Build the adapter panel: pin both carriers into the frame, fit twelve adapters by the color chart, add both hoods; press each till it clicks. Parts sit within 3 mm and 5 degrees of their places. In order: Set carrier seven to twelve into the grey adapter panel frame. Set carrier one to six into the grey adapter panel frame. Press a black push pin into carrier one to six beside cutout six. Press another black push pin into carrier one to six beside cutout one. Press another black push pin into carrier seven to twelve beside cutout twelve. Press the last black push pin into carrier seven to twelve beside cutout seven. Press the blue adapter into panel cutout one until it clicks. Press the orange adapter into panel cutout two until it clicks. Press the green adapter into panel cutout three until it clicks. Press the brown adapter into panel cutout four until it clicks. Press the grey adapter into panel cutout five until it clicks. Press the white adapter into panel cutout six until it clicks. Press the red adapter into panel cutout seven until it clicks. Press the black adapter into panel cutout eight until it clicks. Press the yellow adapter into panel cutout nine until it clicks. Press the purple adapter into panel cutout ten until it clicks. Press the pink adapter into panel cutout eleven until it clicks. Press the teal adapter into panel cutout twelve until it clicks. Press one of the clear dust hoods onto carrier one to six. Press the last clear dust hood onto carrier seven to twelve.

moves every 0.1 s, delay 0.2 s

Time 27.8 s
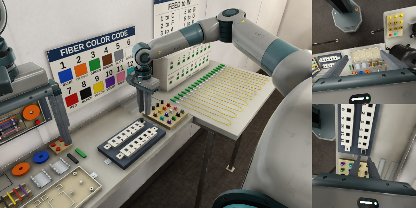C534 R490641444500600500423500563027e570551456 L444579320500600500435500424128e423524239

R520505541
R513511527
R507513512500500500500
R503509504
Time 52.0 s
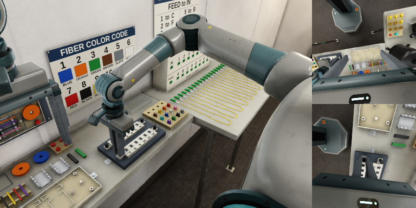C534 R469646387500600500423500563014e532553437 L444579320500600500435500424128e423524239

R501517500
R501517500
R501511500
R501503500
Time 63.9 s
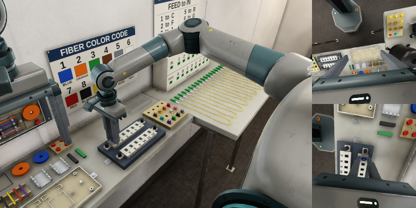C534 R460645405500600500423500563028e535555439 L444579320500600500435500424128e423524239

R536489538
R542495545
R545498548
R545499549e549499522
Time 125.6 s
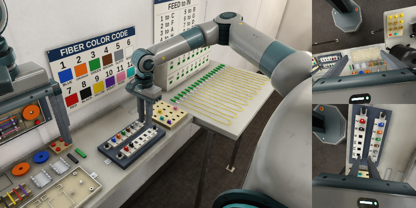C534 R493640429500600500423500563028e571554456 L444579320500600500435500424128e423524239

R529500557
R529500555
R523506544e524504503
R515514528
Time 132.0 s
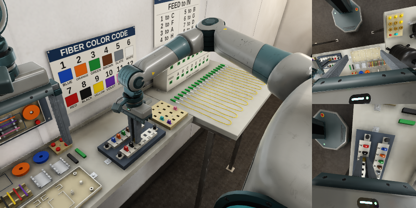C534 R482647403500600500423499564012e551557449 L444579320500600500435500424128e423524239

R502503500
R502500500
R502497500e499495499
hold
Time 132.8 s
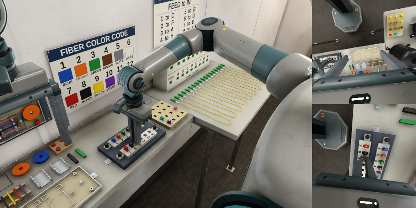C534 R482647404500600500423500563012e551557449 L444579320500600500435500424128e423525239

R501499500
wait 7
R501499500500500500516
hold
hold
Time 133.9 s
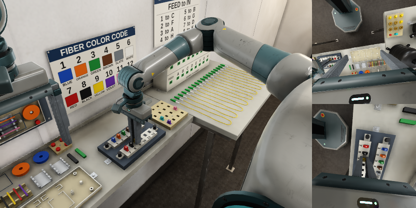C534 R482647404500600500423500563012e551557449 L444579320500600500435500424128e423525239

hold
hold
R502494499
R502486499
R510481507
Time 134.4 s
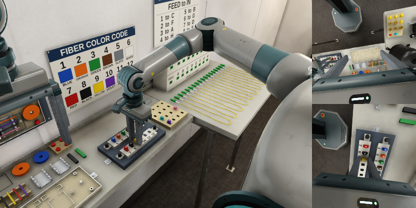C534 R482647404500600500423500563028e551557449 L444579320500600500435500424128e423525239

R522481520
R536486534
R545492542
R550497547e563498519
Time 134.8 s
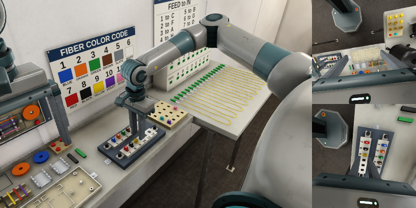C534 R486641407500600500423500563028e554554450 L444579320500600500435500424128e423525239

R552499549
R552499548
R551499547
R542505539
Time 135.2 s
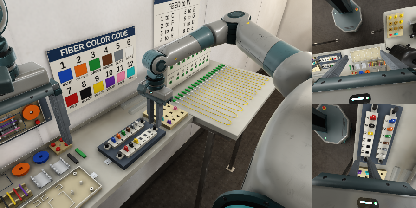C534 R504640426500600499423500563028e581554458 L444579320500600500435500424128e423525239

R528515526
R514517513e510508501
R505512504e500502500
Re498499500
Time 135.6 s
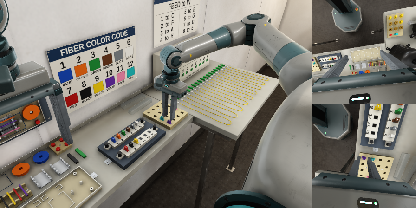C534 R516644436500600499423500563028e595557460 L444579320500600500435500424128e423525239

hold
hold
hold
hold
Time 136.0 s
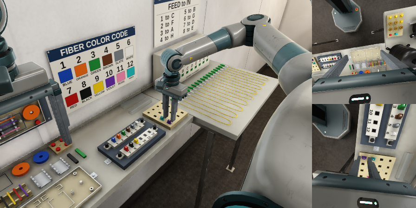C534 R516645437500600500423500563028e595556460 L444579320500600500435500424128e423525239

hold
R500500499
hold
hold
hold
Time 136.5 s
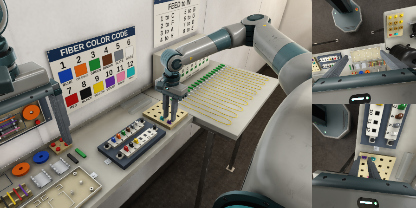C534 R516645437500600500423500563028e595557460 L444579320500600500435500424128e423525239

R501505499
R501510499
R501513499
R500511500
hold
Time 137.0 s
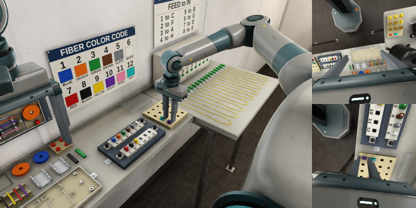C534 R516647436500600500423500563028e595557460 L444579320500600500435500424128e423525239

R501503499
R501500499
R501499499500500500473
hold
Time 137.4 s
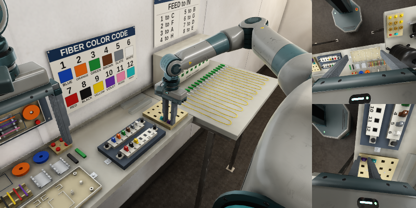C534 R516650437500600500423500563028e594559460 L444579320500600500435500424128e423525239

hold
hold
R501497499
R501488499
R499477498
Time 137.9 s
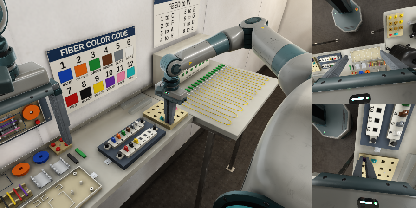C534 R516650437500600500423501563012e594559460 L444579320500600500435500424128e423525239

R491472490
R481474480
R469483469e458489496
R461491463e449491494
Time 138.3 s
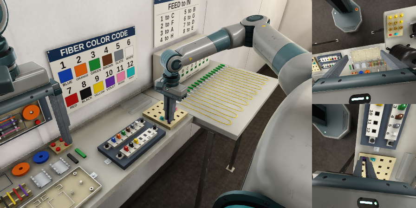C534 R515644436500600500423500564012e594557460 L444579320500600500435500424128e423525239

R457497459
R457499458
R458499458500500501500
R461500460
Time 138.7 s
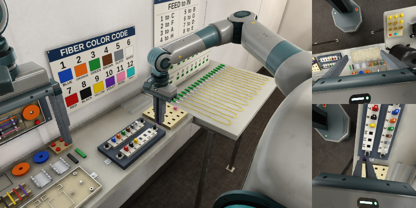C534 R503640424501600500423501563012e578553458 L444579320500600500435500424128e423525239

R469504469
R479508479
R490507490
R497504496
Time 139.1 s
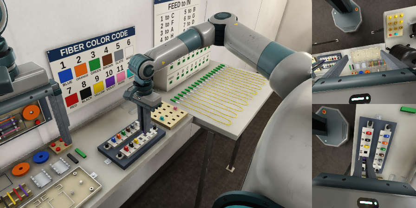C534 R489640411501600500423500564012e561554453 L444579320500600500435500424128e423525239

hold
hold
hold
R501501500
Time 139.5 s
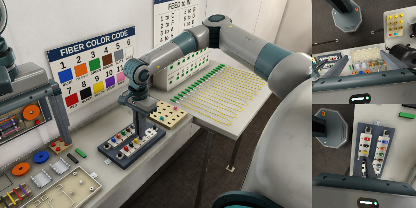C534 R486642408500600500423500564012e557555452 L444579320500600500435500424128e423525239

R501504500e496500498
R501508500
R501512500
R501516500
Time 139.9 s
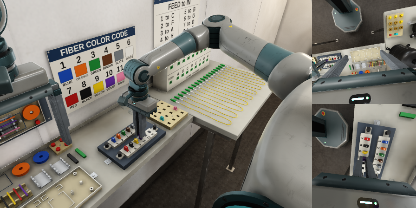C534 R486644408500600500423500563012e557555451 L444579320500600500435500424128e423525239

R501519499
R501519499
R501517500
R501509500
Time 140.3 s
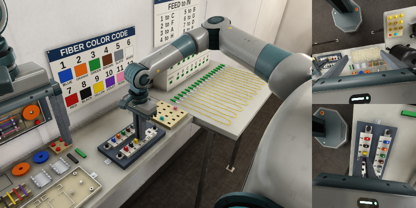C534 R486647409500600500423500564012e556557451 L444579320500600500435500424128e423525239

R502503500
R502500500
R502497499
hold
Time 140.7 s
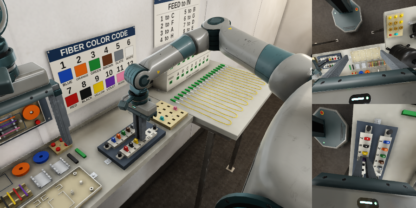C534 R486647409500600500423500564012e556557451 L444580320500600500435500424128e423525239

R501497499
hold
hold
hold
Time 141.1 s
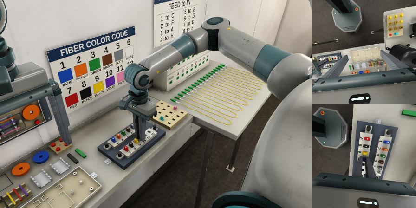C534 R486647409500600500423500564012e556557452 L444579320500600500435500424128e423525239

R501499499
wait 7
R501499500500500500516
hold
hold
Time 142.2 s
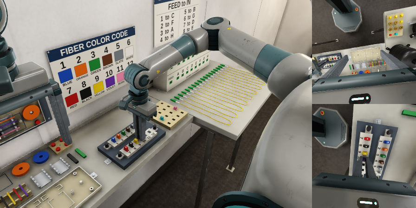C534 R486647408500600500423500563012e556557451 L444579320500600500435500424128e423525239

R501494500
R502486500
R507481508
R517481521
